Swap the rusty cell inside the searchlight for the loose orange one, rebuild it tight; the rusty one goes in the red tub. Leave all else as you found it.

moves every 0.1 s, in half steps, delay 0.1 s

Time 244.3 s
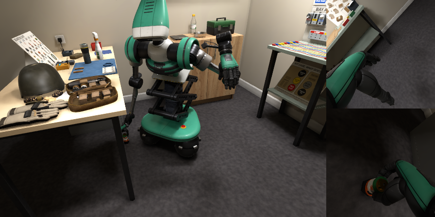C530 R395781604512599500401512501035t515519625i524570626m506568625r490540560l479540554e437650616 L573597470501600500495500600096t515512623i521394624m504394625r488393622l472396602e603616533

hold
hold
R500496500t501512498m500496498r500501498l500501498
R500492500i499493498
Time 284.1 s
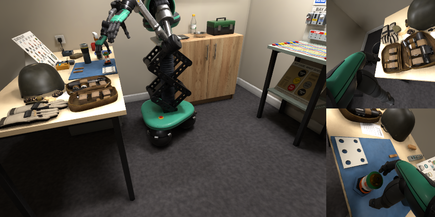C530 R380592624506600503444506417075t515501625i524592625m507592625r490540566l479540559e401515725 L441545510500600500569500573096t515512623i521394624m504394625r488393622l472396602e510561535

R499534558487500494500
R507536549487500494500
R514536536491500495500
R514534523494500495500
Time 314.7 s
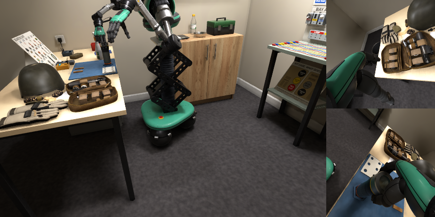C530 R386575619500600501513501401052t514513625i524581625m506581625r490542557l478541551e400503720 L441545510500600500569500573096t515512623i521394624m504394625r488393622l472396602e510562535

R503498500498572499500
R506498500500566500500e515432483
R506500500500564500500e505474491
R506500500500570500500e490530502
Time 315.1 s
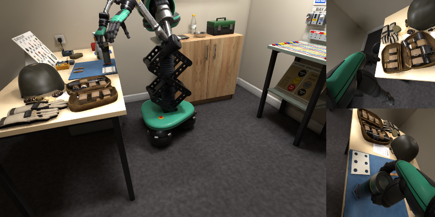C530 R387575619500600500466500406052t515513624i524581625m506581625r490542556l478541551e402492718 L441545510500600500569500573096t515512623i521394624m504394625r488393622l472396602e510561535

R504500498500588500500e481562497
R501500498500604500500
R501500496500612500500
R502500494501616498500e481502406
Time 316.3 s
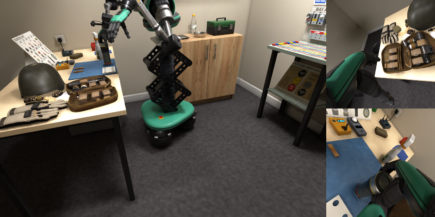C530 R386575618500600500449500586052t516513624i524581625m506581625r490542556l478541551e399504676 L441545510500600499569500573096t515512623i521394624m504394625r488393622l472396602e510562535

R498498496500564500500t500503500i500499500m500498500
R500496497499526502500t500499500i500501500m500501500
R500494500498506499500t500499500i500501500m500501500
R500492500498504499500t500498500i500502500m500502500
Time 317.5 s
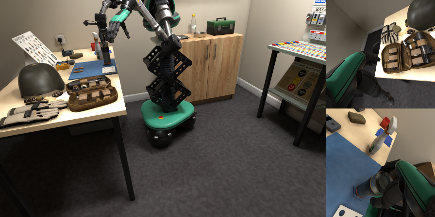C530 R386574617500600500455500589067t515506624i523588626m506588626r490540563l479539556e401499674 L441545510500600500569500573096t515512623i521394624m504394625r488393622l472396602e510562535

R504498501499386502500r500500502l500500502e494456558
R504498501499384502500r500500502
R503498503500384500500r500500502l501500502e497464580
R503500503500384500500
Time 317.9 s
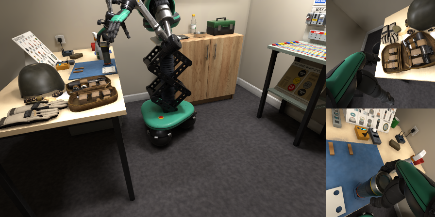C530 R386574617500600500405500530066t515506624i523588626m506588626r490540565l479539559e400491687 L441545510500600500569500573096t515512623i521394624m504394625r488393622l472396602e510562535

R503498503499386502500l500500501e499484601
R502500504499386502500e504492605
R500498506499386502500
R499498504499390502500e513500591
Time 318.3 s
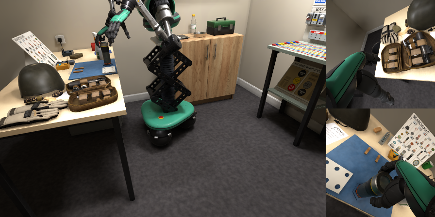C530 R387574618500600501412500452066t515506624i523588626m506588626r490540566l478539560e401489707 L441545510500600500569500573096t515512623i521394624m504394625r488393622l472396602e510562535

R499500504498400499500
R497500503498410499500e516480536
R496498502498424499500
R494496500497434500500
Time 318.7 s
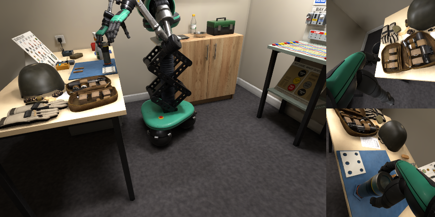C530 R387574619500600501459501409066t515506624i523588626m506588626r490540566l478539560e404486716 L441545510500600500569500573096t515512623i521394624m504394625r488393622l472396602e510562535

R494498500497440500500e488554529
R496498502499436502500e481592537
R496502505500428500500
R496502505500420500500
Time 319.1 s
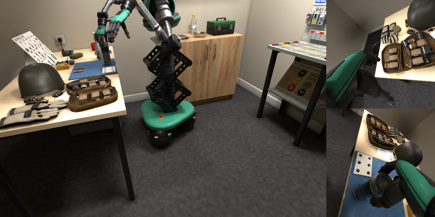C530 R387574619500600500502500400066t515506624i523588626m506588626r490540566l478539560e401500721 L441545510500600500569500573096t515512623i521394624m504394625r488393622l472396602e510562535

R499500502500408500500
R500500500500396500500
R498500499500386500500e479542421
R497500500500384500500
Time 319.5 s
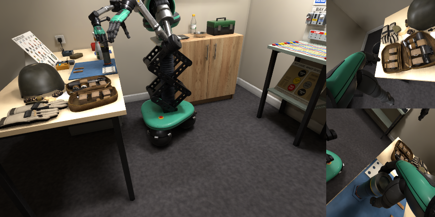C530 R386574619500600500566500424066t515506624i523588626m506588626r490540566l478539560e397513712 L441545510500600500569500573096t515512623i521394624m504394625r488393622l472396602e510562535

R497500497502384501500e489514389
R498502499502384501500
R500500497500382503500e505500382
R498500496502382504500t500501500
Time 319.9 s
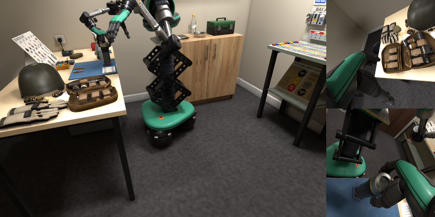C530 R386574619501600498600499495066t515506624i523588626m506588626r490540566l478539560e396516691 L441545510500600499569500573096t515512623i521394624m504394625r488393622l472396602e510562535

R497500495502382504500t500505500i500496500m500495500e520486395
R498502496505384504500
R497502497503412505500t500505500i500496500m500495500
R497506497502456504500t500504500i500495500m500495500
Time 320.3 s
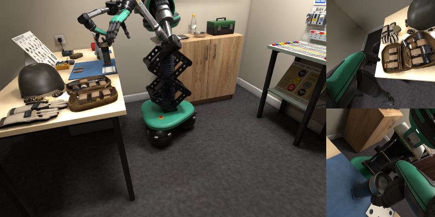C530 R386574618501600499577500564057t515511624i523584626m506583626r490540566l478539560e399514674 L441545509500600500569500573096t515512623i521394624m504394625r488393622l472396602e510562535

R497508500t500504500m500498500
Rt500501500i500499500
R497504500502502501500t500508500i500497500m500496499r500500499l501501499
R497502500502504501500t501514498i500494499m500492498r500500497l501500497
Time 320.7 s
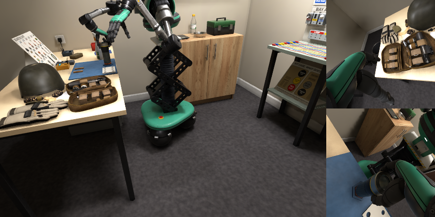C530 R386575618501600499574500568055t515513624i524582626m506582626r490540566l479539559e399515673 L441545510500600500569500573096t515512623i521394624m504394625r488393622l472396602e510562535

R499500502502530501500t501517498i499492499m500491498l501500497
R500500506500572500500m500490498r500500497e487504542
R500500506500604500500t501517498i499491500m500489498r500500497l501500497
R500500506500616500500r500500497e480504592
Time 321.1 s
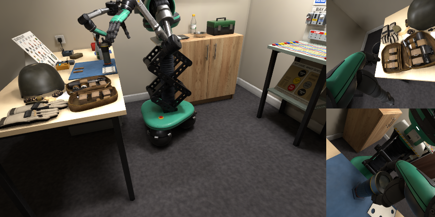C530 R386575618500600500595500533053t514514624i523581625m506582625r490540562l479539556e397515680 L441545509500600500569500573096t515512623i521394624m504394625r488393622l472396602e510561535

R500500506500616500500t503517497r500500497l500500498
R502500504498616499500t503518497r500500497l500500498e490498614
R502500504498616499500
R502500504498616499500e507484613
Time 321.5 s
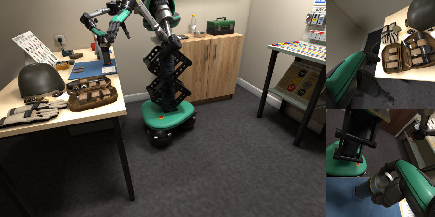C530 R386576619499600501589501455052t515514624i524581626m506581625r491540559l479539553e395515701 L441545510500600500569500573096t515512623i521394624m504394625r488393622l472396602e510562535

R505500504498616499500i499492499r500501498l500501499
R503500503498616499500e520460592
R504498501498606499500
R504500501497592500500t503518498r499501499l500501499e519430538
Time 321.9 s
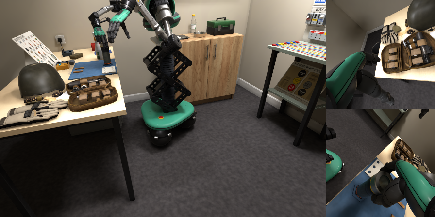C530 R386576619500600501532501405052t515514624i523581625m506581625r491541557l479540552e399508719 L441545510500600500569500573096t515512623i521394624m504394625r488393622l472396602e510562535

R504500501497580500500
R503500500500572500500
R504500498500566500500r500502499l500501499
R506500500500562500500e509456484
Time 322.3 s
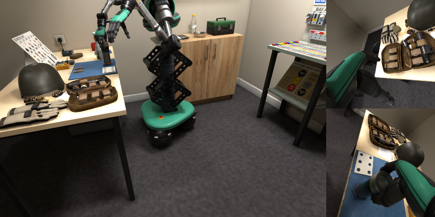C530 R386576619500600501481501402052t516514624i523581625m506581625r490542556l478541551e402493719 L441545510500600500569500573096t515512623i521394624m504394625r488393622l472396602e510562535

R506500500498562499500e498504499
R506502500501578498500e485552502 Le502500501
R503502497500596500500
R501502496500610500500
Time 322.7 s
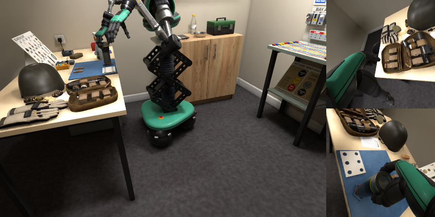C530 R387576619501600500434501425052t516514624i523581625m506581625r490543556l478542550e400498718 L441545510500600500569500573096t515512623i521394624m504394625r488393622l472396602e510562535

R502502494500614500500
R502502494500616500500
R502502494502616501500e489512389
R501502496503616500500e498500387
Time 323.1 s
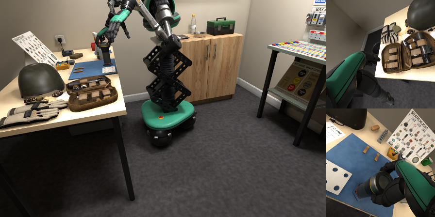C530 R386576618500600499400500495052t516514624i523581625m506581625r490543556l478542550e397501700 L441545510500600499569500573096t515512623i521394624m504394625r488393622l472396602e510562535

R501502496503614500500
R500502494501614498500e507526407
R498502496501616498500
R500502497501616498500e516514424
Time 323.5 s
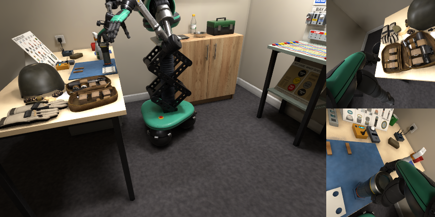C530 R386575618500600499426501568052t516514624i523581625m506581625r490543556l478542550e398505682 L441545510500600499569500573096t515512623i521394624m504394625r488393622l472396602e510562535

R500502497501614498500t501516498m500491499e525482426
R500500497500584500500t500507500i500496500m500496500e523468443
R500500497500544500500t500499500i500501500m500501500
R498496499
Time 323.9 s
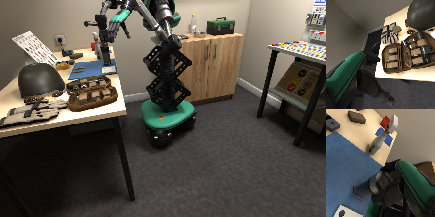C530 R386575617500600500475500597054t515513625i524582626m506583626r490543556l478542550e401502672 L441545510500600500569500573096t515512623i521394624m504394625r488393622l472396602e510562535

R498492499500504500500t501498500i500502500m500501500
Rt500498500i500502500m500501500
R501494498t500496500i500503500m500503500
Rt500494500i500504500m500504500r500498503l500499503
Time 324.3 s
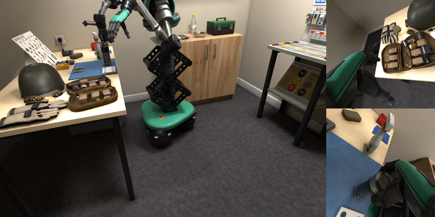C530 R386575617500600500477500597060t515510625i524585625m506586626r490543556l478542550e401502671 L441545510500600500569500573096t515512623i521394624m504394625r488393622l472396602e510562535

Rt500496500m500504500r500497504
Ri500501500m500501500r500500505l501498506
R500500500500486500500m500499500r500499503l500499503
R502500501500446500500r500500502l501498503
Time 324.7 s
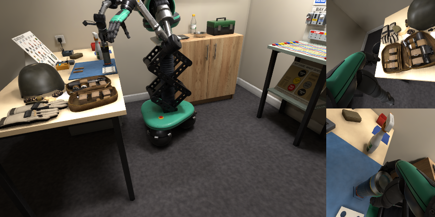C530 R386574617500600500474500597066t515506625i524588626m506588626r490541561l478540556e402501672 L441545510500600500569500573096t515512623i521394624m504394625r488393622l472396602e510562535

R502500501500408500500r500500502l501499503e497460537
R504498501499388502500r500500502
R504498501499384502500r500500502
R506498502500384500500r500500502l500500501e494466577
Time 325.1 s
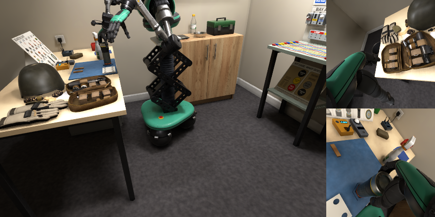C530 R386574617500600500418500557066t515506625i524588626m506588626r490541564l479539559e400494681 L441545510500600500569500573096t515512623i521394624m504394625r488393622l472396602e510562535

R503500503500386500500r500500502
R502498504499386502500e499478595
R502498504499384502500r500499501
R502498504499384502500e508492603
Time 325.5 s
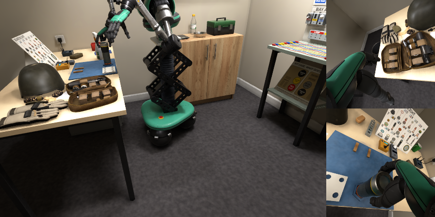C530 R387574618500600500402500480066t515506625i524588626m506588626r490541566l479539559e400489700 L441545510500600500569500573096t515512623i521394624m504394625r488393622l472396602e510561535

R500500506500386500500
R499500504498390499500e515498580
R497498503498396499500e518484553
R496498502497412500500e516476522
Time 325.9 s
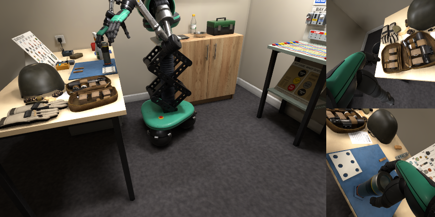C530 R387575619500600502444501417066t515506625i524588626m506588626r490540566l479539559e403488715 L441545510500600500569500573096t515512623i521394624m504394625r488393622l472396602e510562535

R496496502497430500500
R494496500497440500500e492540527
R494498500498438499500e480590538 Le500498500
R495502503500432500500
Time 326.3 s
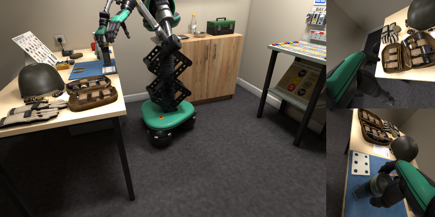C530 R387574618500600501487501401066t515506625i524588626m506588626r490540566l479539559e402494719 L441545510500600500569500573096t515512623i521394624m504394625r488393622l472396602e510562535

R496500505500424500500
R497500503500414500500
R499500502500400500500
R498502499499390502500e478548428
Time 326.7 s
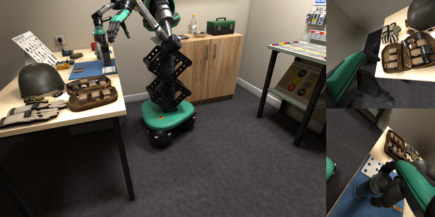C530 R386574619500600501544501410066t515506625i524588626m506588626r490540566l479539559e398510717 L441545510500600500569500573096t515512623i521394624m504394625r488393622l472396602e510562535

R498502499499384502500
R498500499500382500500e486518389
R498500499502382501500
R497500497502384501500
